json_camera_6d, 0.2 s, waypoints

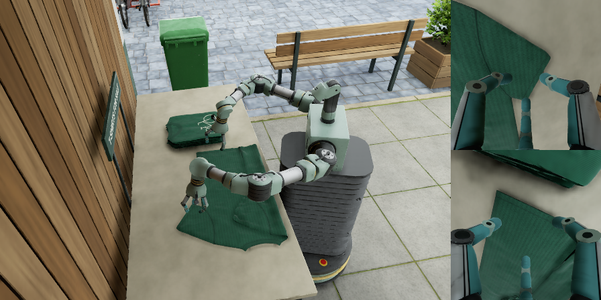R -48 -45 1917, -18 75 63, 98 14 12, 96, tips 0 -54 147, 49 28 147, -49 28 147. L -146 267 1562, -15 82 55, -82 20 -53, 53, tips 0 35 147, 30 -17 147, -30 -17 147. Base. Camera 2117, -4 -76 -65
{"right": {"position": [-0.048, -0.045, 1.917], "rotation": [0.000, -0.646, 0.764, 0.983, 0.139, 0.117], "gripper": 0.096, "thumb": [0.000, -0.054, 0.147], "index": [0.049, 0.028, 0.147], "middle": [-0.049, 0.028, 0.147]}, "left": {"position": [-0.146, 0.267, 1.562], "rotation": [0.551, 0.529, -0.645, -0.821, 0.205, -0.533], "gripper": 0.053, "thumb": [0.000, 0.035, 0.147], "index": [0.030, -0.017, 0.147], "middle": [-0.030, -0.017, 0.147]}, "base": [0.000, 0.000, 0.000]}

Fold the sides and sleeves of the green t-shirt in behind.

{"right": {"position": [-0.088, -0.044, 1.918], "rotation": [-0.015, -0.650, 0.760, 0.982, 0.133, 0.134], "gripper": 0.083, "thumb": [0.000, -0.048, 0.147], "index": [0.043, 0.025, 0.147], "middle": [-0.042, 0.024, 0.147]}, "left": {"position": [-0.166, 0.280, 1.547], "rotation": [0.700, 0.441, -0.562, -0.704, 0.290, -0.648], "gripper": 0.052, "thumb": [0.000, 0.033, 0.147], "index": [0.030, -0.018, 0.146], "middle": [-0.030, -0.018, 0.147]}, "base": [0.000, 0.000, 0.000]}
